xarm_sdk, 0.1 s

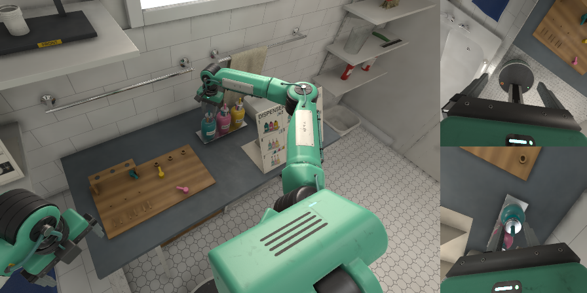R 592 -615 173, 0 0 -100, 98 18 0, 42. L 454 121 371, 0 0 -100, 0 -100 0, 110. Base. Camera 149 98 957, 29 -56 -78, -84 -54 8
right.set_servo_cartesian([591.6, -614.9, 172.5, 180.0, -0.1, 100.5])
right.set_gripper_position(325)
left.set_servo_cartesian([453.9, 121.0, 371.2, -179.9, 0.1, 0.0])
left.set_gripper_position(850)
base.move(0.0, 0.0, 0.0)

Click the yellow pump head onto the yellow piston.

right.set_servo_cartesian([592.9, -594.4, 205.1, 180.0, -0.2, 102.5])
right.set_gripper_position(280)
left.set_servo_cartesian([453.6, 121.4, 371.3, -179.9, 0.1, 0.0])
base.move(-0.1, -0.1, 0.0)
